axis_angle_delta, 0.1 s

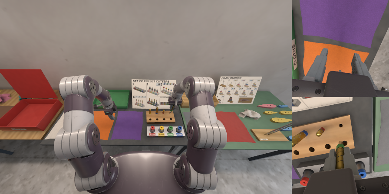R 502 -224 164, 1 0 -100, -1 -100 0, 17. L 431 258 168, 0 -1 -100, -100 1 0, 52. Base. Head 0 48. Camera 22 0 838, 67 0 -74, 0 -100 0

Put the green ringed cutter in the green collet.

right position: -3.2 0.8 1.0; rotation: 0.21 0.97 -0.10 0.4; gripper: 0.0
left position: 0.0 0.0 0.0; rotation: 0.05 -0.15 0.99 0.1
